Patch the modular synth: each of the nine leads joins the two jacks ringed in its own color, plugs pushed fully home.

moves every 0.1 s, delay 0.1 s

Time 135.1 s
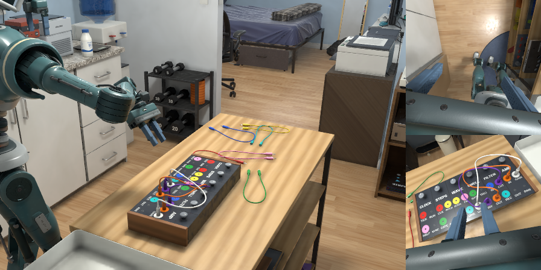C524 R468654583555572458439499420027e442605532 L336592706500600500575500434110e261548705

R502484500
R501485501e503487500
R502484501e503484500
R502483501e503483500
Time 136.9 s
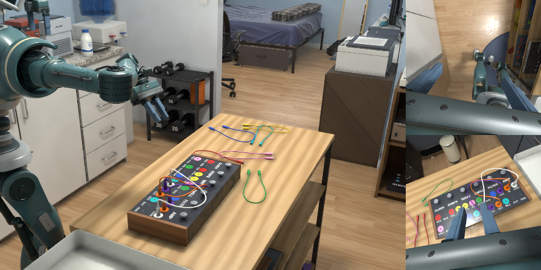C524 R471637586555572458440499420027e445591535 L337592708500600500575500434110e263547708

B534509500
B539510500
B545512500
B549513500
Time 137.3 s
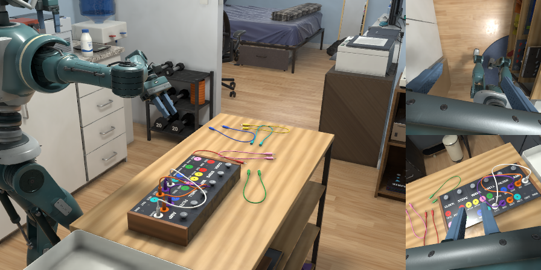C524 R477637599555573458440499420027e452591548 L344592721500600500575500433110e269547721

B553514500
B557515500
B561516500
B564517500
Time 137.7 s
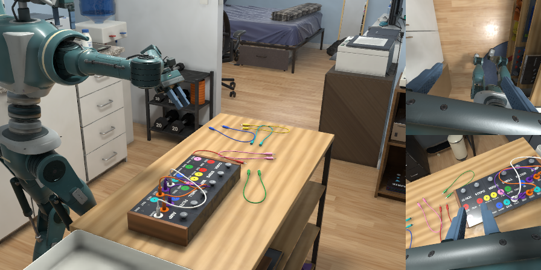C524 R488637619555572458440499420027e462591568 L354592742500600500575500434110e280547741

B567518500
B569518500
B572519500
B571519500
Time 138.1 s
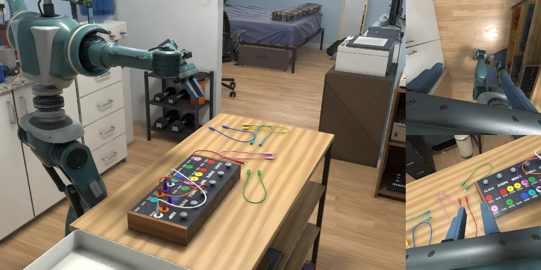C524 R501637646555572458440499420027e476591594 L368592768500600500575500434110e293547767

B573520500
B572519500
B572519500
B571519500
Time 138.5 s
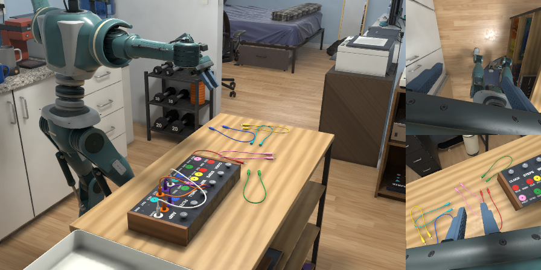C524 R516637674555572458440499420027e490591623 L382592796500600500575500434110e308547796

B569518500
B566517501
B563517501
B561516500
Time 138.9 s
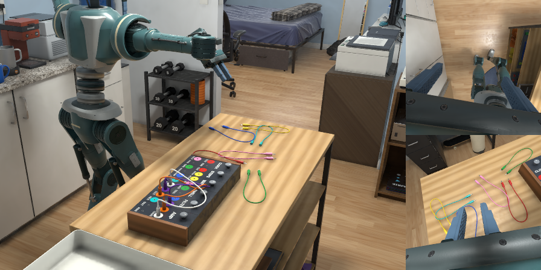C524 R530637701555572458440499420027e504591650 L396592824500600500575500434110e322547823

B557515500
B552514500
B547513500
B542511500
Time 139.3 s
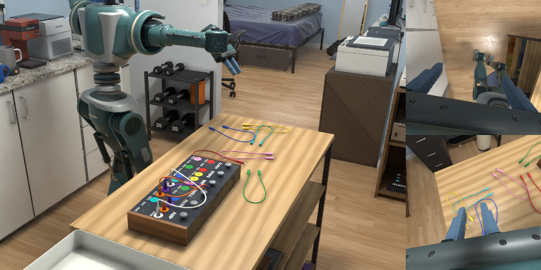C524 R542637724555572458440499420027e516591673 L408592846500600500575500434110e333547845

R499500499500500499500 B537509500
R500500499 B532508500
B526507500
B520506500
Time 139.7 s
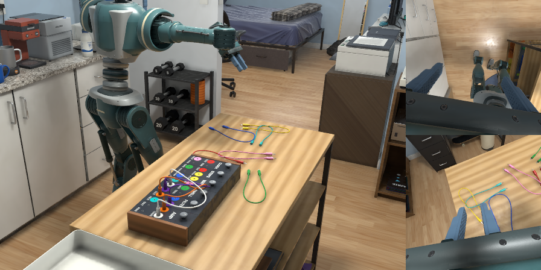C524 R549638739555572458440499420027e524591688 L416592861500600500575500434110e341547860

B514504500
B507502500
hold
hold
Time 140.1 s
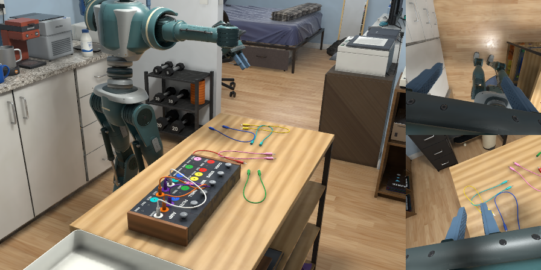C524 R552637745555572458440499420027e527591694 L419592867500600500575500434110e344547866

hold
hold
hold
hold
